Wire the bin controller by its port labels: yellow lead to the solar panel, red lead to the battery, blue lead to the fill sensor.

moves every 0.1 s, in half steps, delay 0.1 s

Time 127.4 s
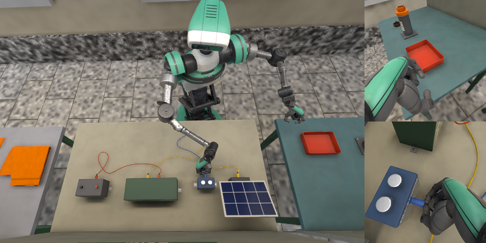C564 R527800304536581454409540500000t515539604i518556610m507545563r490543556l478542551e469735376 L660767373491588454402500518016t517475606i517431608m506456574r490459566l478461560e652741483

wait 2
R501496487
R501498493i503486491
R500498497500500500500t503504499i502492494m500499503r500499502l500500501
R499498501t502495502i500503497m500498507r500498506l500499503
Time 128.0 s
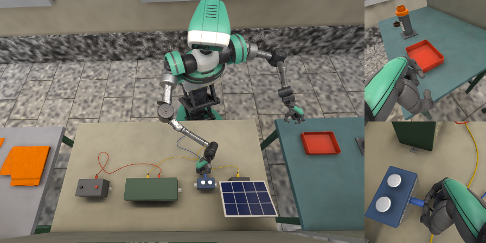C564 R527800304536581453409541500000t516539604i518556610m507545563r490543556l478542551e468735376 L660767373491588454402500518016t517475606i517431608m506456574r490459566l478461560e652741483

R499498501t501488502i499511498m500499507r500499506l501497506
R500498500t500487503i498512499m499500506r500499507l501498507
Rt500489502m499500506r500499505
Rt500496500l500500502
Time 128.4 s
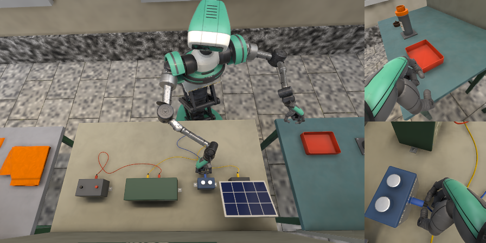C564 R527800304536581454409541500011t517529606i518565607m507544570r490541563l479539557e468735376 L660767372491588454402500518016t517475606i517431608m506456574r490459566l478461560e652741483

Rm500500502l500500501
Rr500500501
R499500501
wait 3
R500470524501498501500
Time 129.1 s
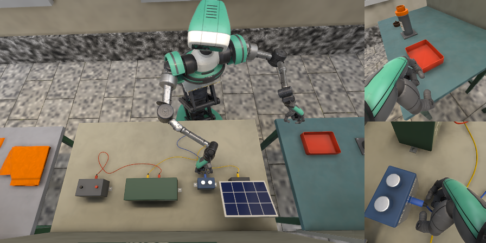C564 R527800304536581454409541500017t517525606i517569608m506543574r490540566l478539560e468735376 L660767373491588454402500518016t517475606i517431608m506456574r490459566l478461560e652741483

R499442551500492503500e460468502
R499430578499480507500e445460507
R500440595499468513500e444466511
R501462593498458517500e451476512
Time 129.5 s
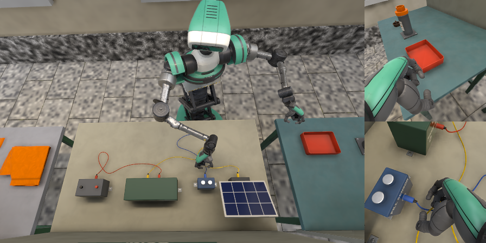C564 R527791314537582456408538494017t517525606i517569608m506543574r490540566l478539560e460730377 L660767372491588454402500518016t517475606i517431608m506456574r490459566l478461560e652741483

R504486585495452520500e459486512
R506502573492448520500e469492510
R506512568492448520500e472496510
R506520562491450519500e472498510
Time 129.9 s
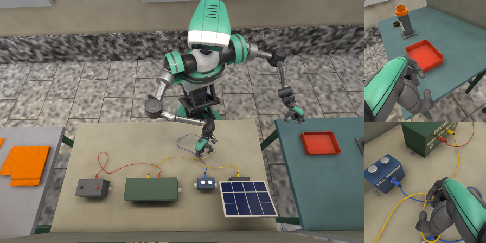C564 R528786332539585465411525462017t517525606i517569608m506543574r490540566l478539560e451726379 L660767373491588454402500518016t517475606i517431608m506456574r490459566l478461560e652741483

R505522559488450516500
R505522559487450515500
R504524558486452512500
R505520548488458510500
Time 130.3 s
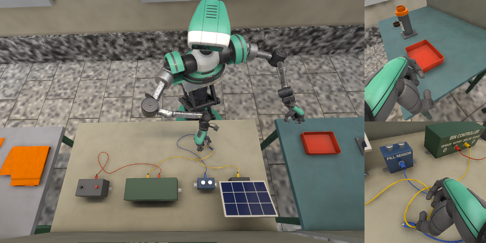C564 R529791346539588473429509430017t517525606i517569608m506543574r490540566l478539560e446726382 L660767373491588454402500518016t517475606i517431608m506456574r490459566l478461560e652741483

R504516537490468508500
R502508521494482503500e490498505
Re496496502
hold
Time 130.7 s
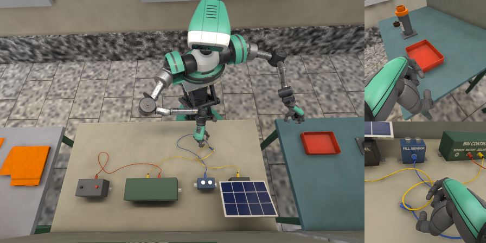C564 R530794354540588476448500415017t517525606i517569608m506543574r490540566l478539560e442727383 L660767373491588454402500518016t517475606i517431608m506456574r490459566l478461560e652741483

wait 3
R499500499
hold
R499500499
hold
hold
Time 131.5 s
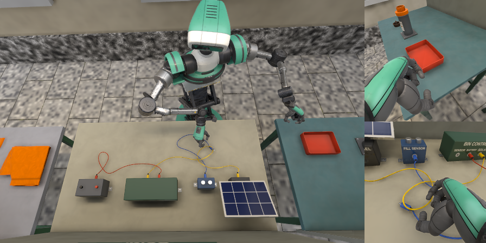C564 R529795354541588476448501414017t517525606i517569608m506543574r490540566l478539560e442727384 L660767373491588454402500518016t517475606i517431608m506456574r490459566l478461560e652741483

R509500502t500497500i500503500
R517502505500502500500t498492501i499508500
R523504507500504500500t497488506i498513506
R526504507501504499500t498485513i499514513
R530506509503504500500t499489512i499510511
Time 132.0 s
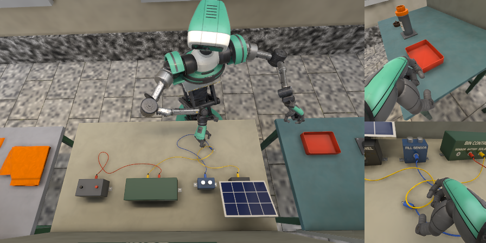C564 R532795355540588475447501415028t516517608i516577610m506543574r490540566l478539560e446728382 L660767373491588454402500518016t517475606i517431608m506456574r490459566l478461560e652741483

R532506510503504500500t498494507e539502484
R532506510501506499500t500499502
R531504507501506499500t501500500
R530504509501504499500
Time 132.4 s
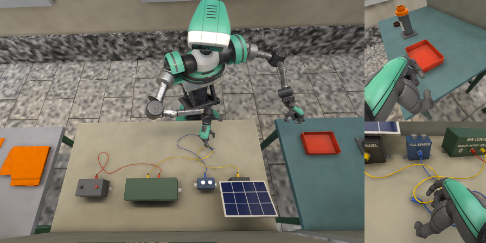C564 R539796356540588475444502417044t514507620i515587621m506543574r490540566l478539560e454729379 L660767373491588454402500518016t517475606i517431608m506456574r490459566l478461560e652741483

R527504509501504499500
R523504507501504499500
R522504506501504499500
R517504505
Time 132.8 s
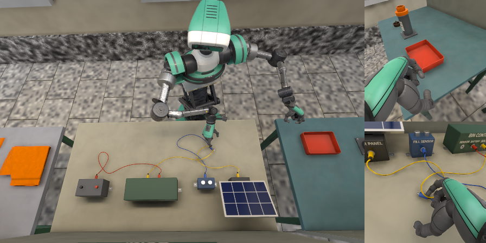C564 R545797358540588475441504419044t515507620i515587621m506543574r490540566l478539560e460732377 L660767373491588454402500518016t517475606i517431608m506456574r490459566l478461560e652741483

R513504504
R507512501e513500498
R500520497
R492512490
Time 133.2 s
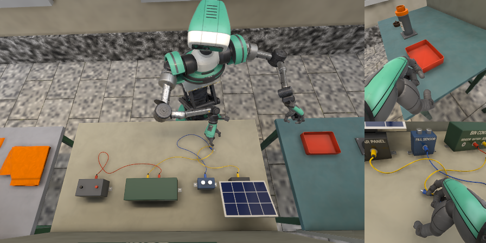C564 R548799359540588475441504420044t515507620i515587621m506543574r490540566l478539560e464733377 L660767373491588454402500518016t517475606i517431608m506456574r490459566l478461560e652741483

R488502486
R486496482
R485496481
R484500482
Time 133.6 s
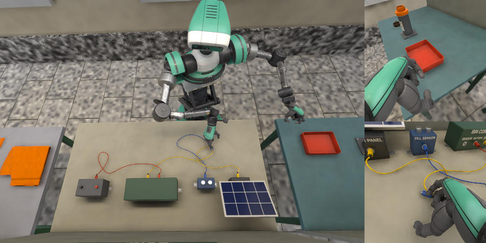C564 R546801356540588475441504420044t515507620i515587621m506543574r490540566l478539560e462733377 L660767373491588454402500518016t517475606i517431608m506456574r490459566l478461560e652741483

R484506482500502500500
R486512482
R488516484
R488512484
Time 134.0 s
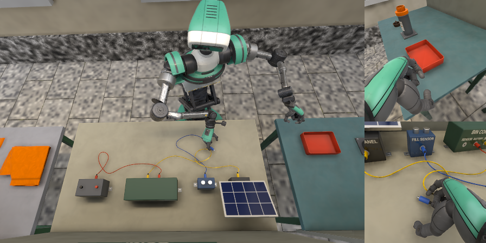C564 R543802352540588475440504420044t515507620i515587621m506543574r490540566l478539560e459733378 L660767373491588454402500518016t517475606i517431608m506456574r490459566l478461560e652741483

R488508486
hold
R497500497
hold
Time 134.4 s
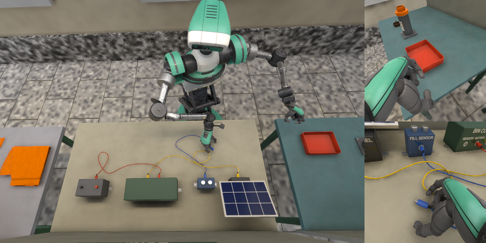C564 R540804349540588475440504420044t515507620i515587621m506543574r490540566l478539560e457733378 L660767373491588454402500518016t517475606i517431608m506456574r490459566l478461560e652741483

hold
hold
hold
R501498501
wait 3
R510500509497508503500e528500493
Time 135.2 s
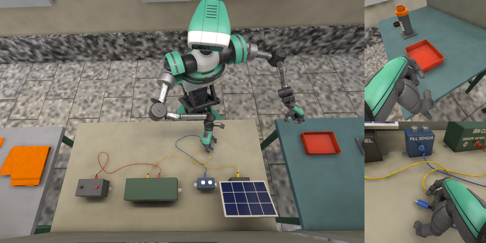C564 R541804349540588475440504420044t515507620i515587621m506543574r490540566l478539560e457733378 L660767373491588454402500518016t517475606i517431608m506456574r490459566l478461560e652741483

R519498515495516506500t500501498i500497496e550504489
R520500513495512506500t500503499i500497500
R513504509t500508499i501493500m500500498r500500498l501500498
R509508505t500503494i500497494m500500501r501500500l501500500
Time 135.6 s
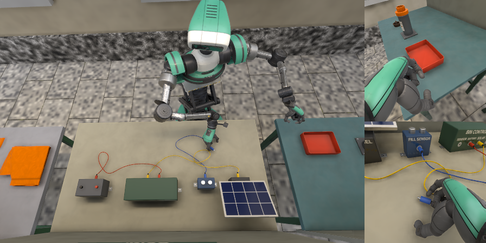C564 R544804351535588469434500425040t515509619i515584620m506543574r490540566l478539560e464734377 L660767373491588454402500518016t517475606i517431608m506456574r490459566l478461560e652740483

R507508504t500502499i500498499m501500500r500500499
R507508504t500505500i500495499m500500498r500500498l500501499
R509508505t500500495i500499493m500501500r500500501l500500501
R506508503500498500500t500501492i500500492m500500501l500500501
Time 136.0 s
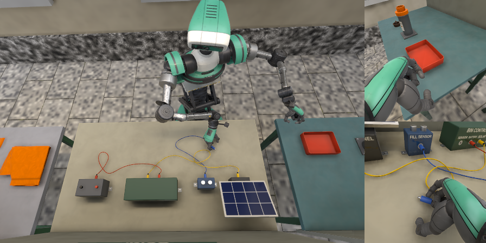C564 R545805352535588469434500425032t516515617i515578617m506543573r490540564l479539558e466735377 L660767373491588454402500518016t517475606i517431608m506456574r490459566l478461560e652740483

R500508497500496500500t500502491i500501493
R496506496500494500500i501497497
R494504497500494500500t501503497i501496498
R493502496500494500500t501505499i501496499
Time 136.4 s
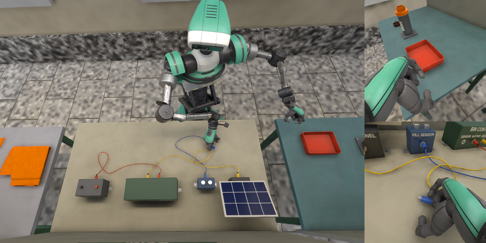C564 R546807352536588470437500423028t516517607i516577608m507543574r490540566l479539560e466736377 L660767373491588454402500518016t517475606i517431608m506456574r490459566l478461560e652740483

R493502496500494500500t501505500i501495500
R494502497500494500500i500495500
R496502499500494500500t500505500i500495500
R496500496500494500500t500502500i500495500
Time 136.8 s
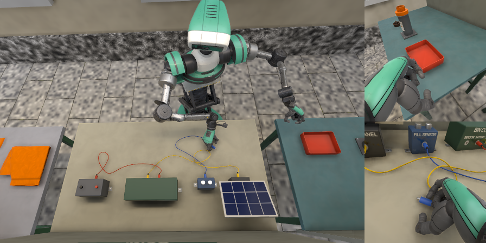C564 R544808351537588472440500420020t517522607i517571608m507543574r490540566l479539560e464736377 L660767373491588454402500518016t517475606i517431608m506456574r490459566l478461560e652740483

R494500495i500495500
R494502495t501502500i501495500
R494506495t501503500i501495500
Rt501504500i501495500
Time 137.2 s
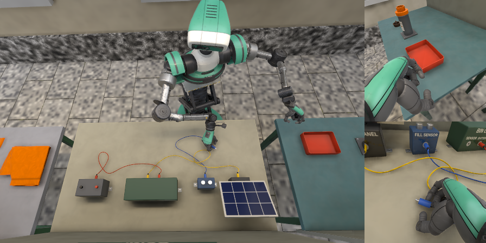C564 R543808350538588473442500419014t517525607i518565608m507543574r490540566l479539560e462735377 L660767373491588454402500518016t517475606i517431608m506456574r490459566l478461560e652740483

Rt500504500i500495500
R500502500500500500500t500504500i499500500
Rt500504500i500501500
Rt500504500
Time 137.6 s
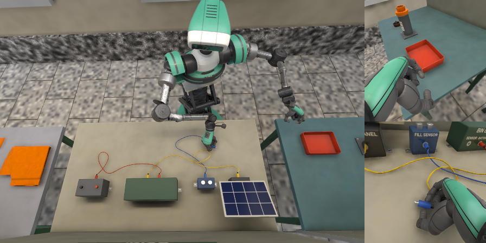C564 R543808350538588473442500419008t518530606i518562608m507543574r490540566l479539560e461735378 L660767373491588454402500518016t517475606i517431608m506456574r490459566l478461560e652740483

Rt499504500
Rt499504500
hold
Rt500503500
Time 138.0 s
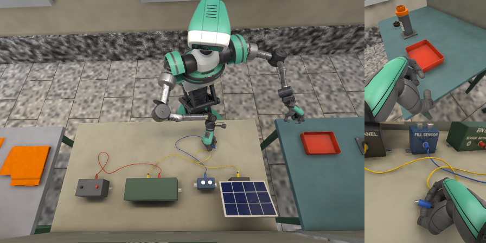C564 R543808350538588473442500419004t518534607i518562608m507543574r490540566l479539560e461735378 L660767373491588454402500518016t517475606i517431608m506456574r490459566l478461560e652740483

Rt500501499i500497499r500500499l500500499
Rt500505496i501492496m500500497r500500497l500500497
Rt501509494i502488494
Rt501508496i502492496m500500497r500500497l501500497
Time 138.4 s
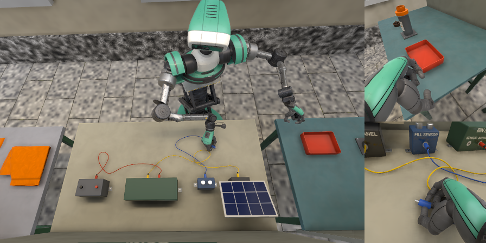C564 R543808350538588473442500419002t518535605i518560607m507543572r491540564l479539558e461735378 L660767373491588454402500518016t517475606i517431608m506456574r490459566l478461560e652740483

Rt500505499i501495499m500500497r500500497l501501497
Rt500503499i500497499m500500497
Ri500496499m500500497r499500497l500500498
Rm500500497r499500497l500500498
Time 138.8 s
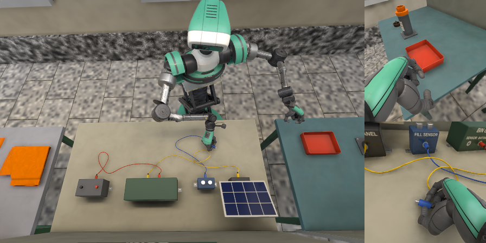C564 R543808350538588473442500419002t518535606i518560607m507543568r491540561l479540555e461735378 L660767373491588454402500518016t517475606i517431608m506456574r490459566l478461560e652740483

R497496500t500505498m500500497l500500498
R493464499504508498500t500506497i501494497m500500497r500501498l500501498e491478498
R483432492508518497500t500505498i501495498m500500497r500501498e484468499
R450430481513528495500m500501498l500501499e458466508
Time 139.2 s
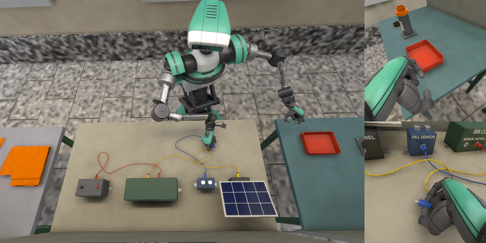C564 R542804350538589473439502421002t518535605i518560607m507544565r490541558l479541552e461734377 L660767372491588454402500518016t517475606i517431608m506456574r490459566l478461560e652741483

R414450470515536495500t501506497i501494497r500501499l500501499e434476519
R392474461517540494500t501507497i501493497m500501499e421484528
R385492460515538492500t501508496i501492496r500501499e424490533
R383500459514538491500t501504498i501496498r500501499e421490539
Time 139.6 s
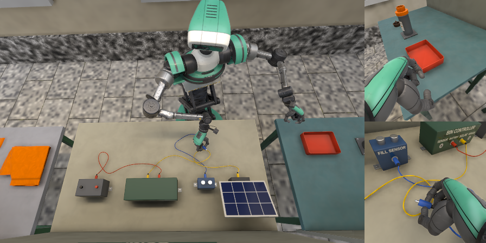C564 R523795343534590473420513441002t518535605i518560607m507545563r490542557l478542551e448728381 L660767373491588454402500518016t517475606i517431608m506456574r490459566l478461560e652740483

R383500459515538489500r500501499
R383498459514538488500t500504499r500501499
R382500460511538488500
R383502459511538488500
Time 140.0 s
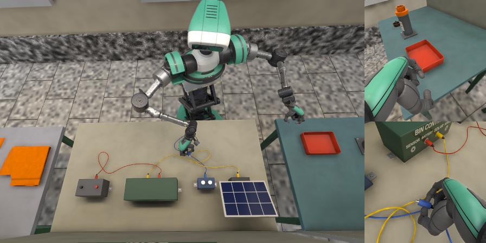C564 R498795334534590473409525467003t518535606i518560607m507545563r490543556l478542551e432727390 L660767373491588454402500518016t517475606i517431608m506456574r490459566l478461560e652741483

R387504451511538488500
R405512435509536487500e485492513
R427522423508534485500
R460522425505528488500t501506498i501494498
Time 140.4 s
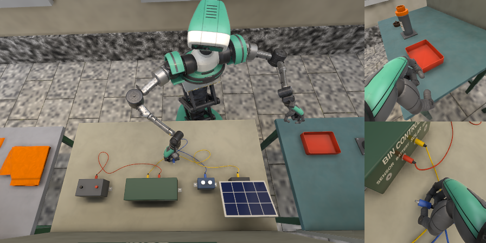C564 R476797322536589470407536495003t518534606i518560607m507545563r490543556l478542551e425727397 L660767373491588454402500518016t517475606i517431608m506456574r490459566l478461560e652741483

R485520443503520494500t501507497i501493497
R497512468500510497500t501509496i501492496
Rt501510495i502491495
Rt501508496i502492496
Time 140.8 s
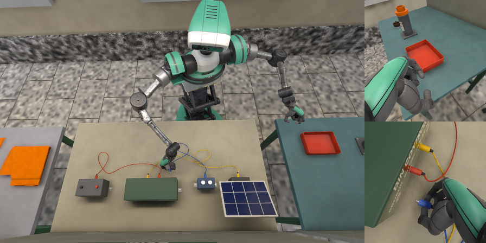C564 R473801311536588468409540507002t518535606i518560608m507545563r490543556l478542551e430728392 L660767372491588454402500518016t517475606i517431608m506456574r490459566l478461560e652741483

Rt501505498i501495498
hold
Rt500505498
R502500489504500501500
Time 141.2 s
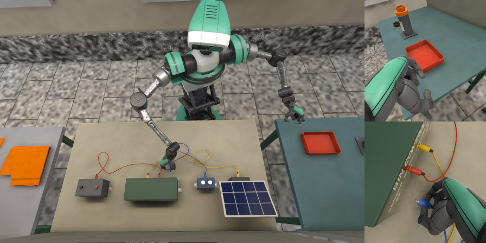C564 R473801311536587467409540507003t518535606i519560608m507545563r490543556l478542551e430728392 L660767373491588454402500518016t517475606i517431608m506456574r490459566l478461560e652741483

R506500476510502501500
R506500467508502500500
R503502467
R500500473
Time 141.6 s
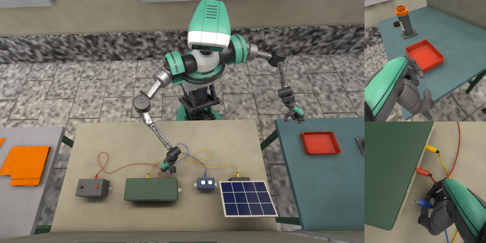C564 R474801306536589472409540510003t518535606i519560608m507545563r490543556l478542551e435729388 L660767373491588454402500518016t517475606i517431608m506456574r490459566l478461560e652741483

R501498482
R499498486
R498500487
R500500492
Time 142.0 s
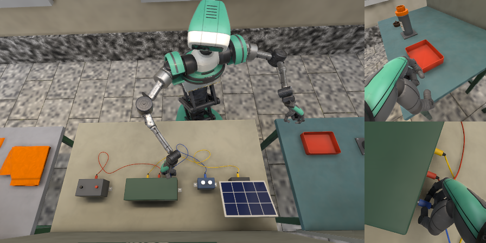C564 R474801302536589472409540510003t517535606i519560608m507545563r490543556l478542551e438729386 L660767373491588454402500518016t517475606i517431608m506456574r490459566l478461560e652741483

Rt501506497i501493497
Rt502508496i501492496
Rt502509496i501491495
Rt502511495i502489494
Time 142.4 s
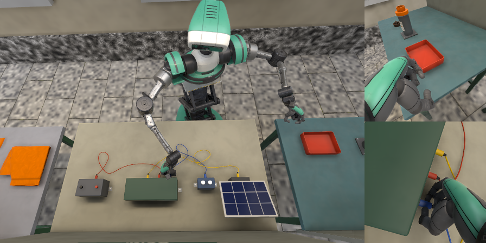C564 R474801302536589471409540510002t517535606i518560608m507545563r490543556l478542551e439729385 L660767373491588454402500518016t517475606i517431608m506456574r490459566l478461560e652741483

R501498493t503514493i503486492
R501498490503500500500t503514492
R501498490
hold
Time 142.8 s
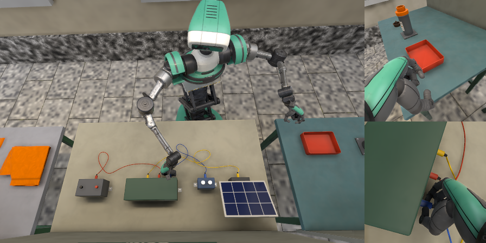C564 R474801301536589472409539510001t516536605i518560607m507545563r490543556l478542551e440729385 L660767373491588454402500518016t517475606i517431608m506456574r490459566l478461560e652741483

hold
R501500490500502500500
R502498489t504515492i503483490
R502498489501502499500t505516492i504483490
